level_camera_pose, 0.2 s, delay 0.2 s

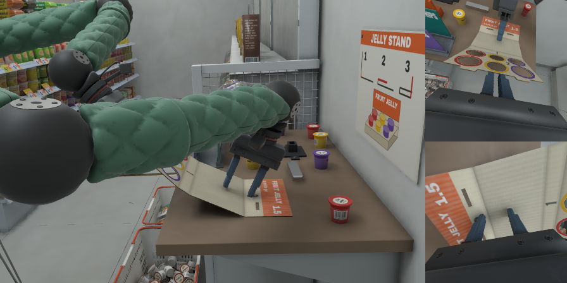R 42 349 784, -42 91 3, -91 -42 6, 49. L -164 233 797, 66 75 -4, -7 1 -100, 10. Base. Camera 375, -2 29 96, 100 5 0
R510587446458591503409458506049 L459558449566575496493501400010 B500500500

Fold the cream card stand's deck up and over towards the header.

R510588446458591503410458506049 L472550448576565495493500400010
